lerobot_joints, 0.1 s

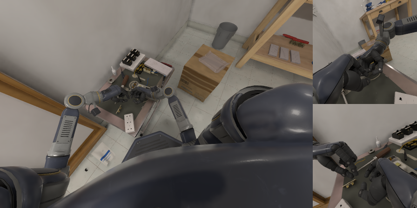R joints 67 -5 -69 97 58 -64 -2, 419 29 527, -18 85 -49, 97 22 3, 5, tips 18 32 106, 18 62 108, 6 44 74, -10 41 66, -21 39 59. L joints 67 34 -84 102 82 -63 -37, 416 53 560, -5 -44 -89, -48 79 -37, 0, tips 15 -38 124, 16 -56 125, 7 -43 73, -10 -41 64, -22 -39 58. Torso joints 243. Camera 90 -19 1083, 42 -14 -90, -31 -95 0
{"right_j1.pos": 66.6, "right_j2.pos": -4.8, "right_j3.pos": -68.9, "right_j4.pos": 97.1, "right_j5.pos": 58.0, "right_j6.pos": -64.5, "right_j7.pos": -2.5, "right_grip.pos": 6, "right_thumb_x.pos": 18.0, "right_thumb_y.pos": 32.2, "right_thumb_z.pos": 106.2, "right_index_x.pos": 18.3, "right_index_y.pos": 61.7, "right_index_z.pos": 107.8, "right_middle_x.pos": 6.4, "right_middle_y.pos": 43.5, "right_middle_z.pos": 74.4, "right_ring_x.pos": -9.7, "right_ring_y.pos": 40.6, "right_ring_z.pos": 65.7, "right_little_x.pos": -20.8, "right_little_y.pos": 39.2, "right_little_z.pos": 59.4, "left_j1.pos": 67.4, "left_j2.pos": 34.4, "left_j3.pos": -84.1, "left_j4.pos": 102.3, "left_j5.pos": 81.8, "left_j6.pos": -63.3, "left_j7.pos": -37.4, "left_grip.pos": 0, "left_thumb_x.pos": 14.8, "left_thumb_y.pos": -38.0, "left_thumb_z.pos": 124.2, "left_index_x.pos": 16.3, "left_index_y.pos": -56.3, "left_index_z.pos": 125.5, "left_middle_x.pos": 6.6, "left_middle_y.pos": -43.4, "left_middle_z.pos": 72.7, "left_ring_x.pos": -10.0, "left_ring_y.pos": -40.5, "left_ring_z.pos": 64.2, "left_little_x.pos": -21.6, "left_little_y.pos": -39.3, "left_little_z.pos": 57.8, "t1.pos": 242.9}

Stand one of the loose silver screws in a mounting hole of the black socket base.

{"right_j1.pos": 63.0, "right_j2.pos": 6.2, "right_j3.pos": -72.7, "right_j4.pos": 99.9, "right_j5.pos": 57.4, "right_j6.pos": -65.9, "right_j7.pos": -3.5, "right_grip.pos": 6, "right_thumb_x.pos": 18.1, "right_thumb_y.pos": 32.2, "right_thumb_z.pos": 106.2, "right_index_x.pos": 18.5, "right_index_y.pos": 61.2, "right_index_z.pos": 108.0, "right_middle_x.pos": 6.3, "right_middle_y.pos": 43.8, "right_middle_z.pos": 74.4, "right_ring_x.pos": -9.7, "right_ring_y.pos": 40.4, "right_ring_z.pos": 65.4, "right_little_x.pos": -20.6, "right_little_y.pos": 39.3, "right_little_z.pos": 59.4, "left_j1.pos": 60.7, "left_j2.pos": 41.7, "left_j3.pos": -76.3, "left_j4.pos": 96.6, "left_j5.pos": 96.0, "left_j6.pos": -72.4, "left_j7.pos": -48.2, "left_grip.pos": 5, "left_thumb_x.pos": 14.8, "left_thumb_y.pos": -32.7, "left_thumb_z.pos": 124.3, "left_index_x.pos": 15.4, "left_index_y.pos": -61.0, "left_index_z.pos": 125.7, "left_middle_x.pos": 6.6, "left_middle_y.pos": -43.5, "left_middle_z.pos": 74.4, "left_ring_x.pos": -10.0, "left_ring_y.pos": -40.5, "left_ring_z.pos": 66.2, "left_little_x.pos": -21.6, "left_little_y.pos": -39.3, "left_little_z.pos": 59.8, "t1.pos": 242.9}
